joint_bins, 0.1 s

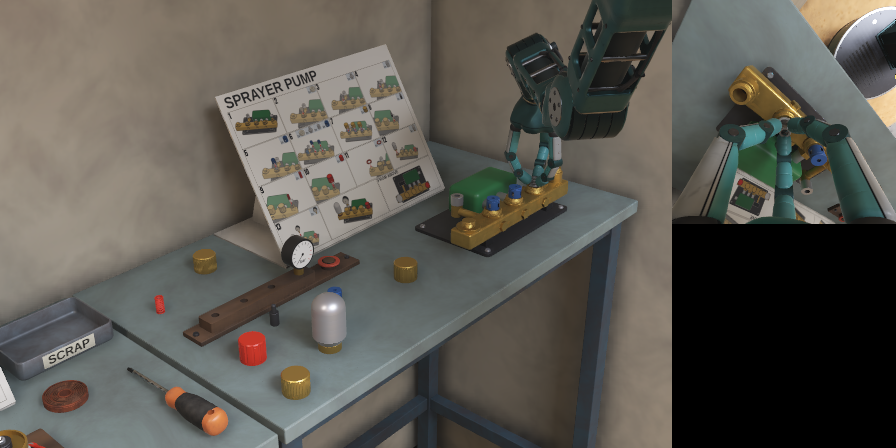R joints 37 27 69 -25 -64 -140, 464 -337 80, 0 0 -100, -30 95 0, 10, tips 0 -12 152, 12 7 152, -12 7 152. Torso joints 811. Base. Camera -405 896 707, 68 -59 -44, -67 -74 -3

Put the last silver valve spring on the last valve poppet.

128 128 128 128 128 128 0 128 126 129 131 130 130 124 130 130 128 128 128 128
